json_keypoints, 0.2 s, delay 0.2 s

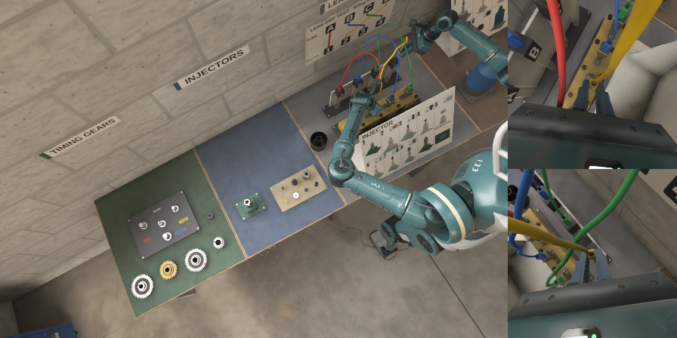R 675 -137 224, 24 46 -85, 88 -47 -1, 14. L 540 74 176, 12 -49 -86, -96 -27 2, 14. Base. Camera 92 653 1535, 31 -1 -95, -44 -88 -14
{"right": {"points": [645.7, -192.2, 326.2, 659.7, -128.7, 224.0, 689.3, -144.5, 223.7]}, "left": {"points": [526.2, 133.0, 279.8, 524.3, 69.8, 176.5, 556.7, 78.7, 175.9]}, "base": [0.0, 0.0, 0.000]}

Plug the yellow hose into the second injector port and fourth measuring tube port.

{"right": {"points": [651.3, -177.2, 325.7, 671.4, -116.9, 223.4, 689.1, -126.3, 223.3]}, "left": {"points": [531.8, 127.5, 267.2, 536.8, 66.2, 163.7, 556.1, 71.6, 163.4]}, "base": [0.0, 0.2, 0.000]}
